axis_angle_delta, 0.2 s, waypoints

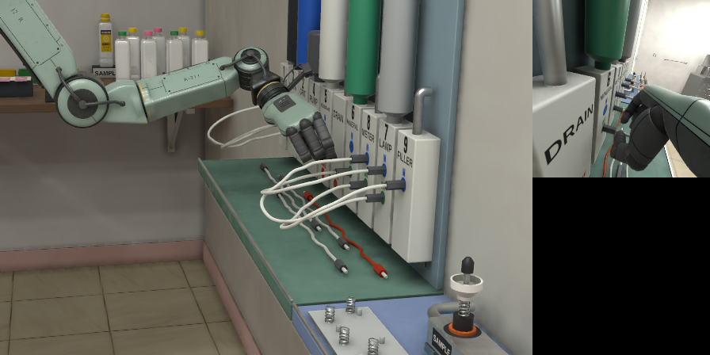R 740 -204 133, 45 -26 -85, -11 -97 24, 8, tips 22 37 129, 24 76 130, 8 52 89, -13 48 79. Camera 163 -1747 552, 27 93 -26, 96 -28 2

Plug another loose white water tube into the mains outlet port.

position: -0.2 6.4 0.0; rotation: 0.10 0.12 0.99 24.1; gripper: 0.8; thumb: 0.1 0.0 0.0; index: 0.0 -0.1 0.0; middle: 0.0 0.0 0.0; ring: 0.0 0.0 0.0
